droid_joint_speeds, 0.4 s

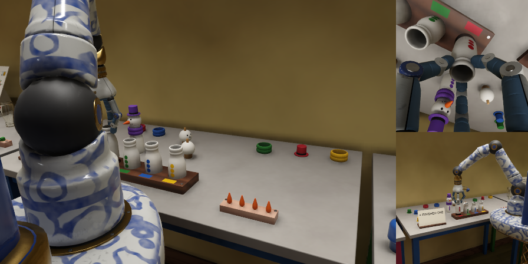R joints -12 29 9 103 -11 51 -39, 494 126 128, -1 -8 -100, 41 91 -8, 28, tips 0 -21 146, 19 12 146, -21 11 146. Torso joints 473. Base. Camera -333 -240 392, 94 12 -31, 11 -99 -4

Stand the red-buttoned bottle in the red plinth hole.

[0.00, 0.01, 0.00, 0.04, -0.02, -0.07, -0.02, 0.91, 0.000, 0.000, 0.000, 0.000, 0.000, 0.000, 0.000, 0.000, 0.000, 0.000, 0.000, 0.000, 0.000]
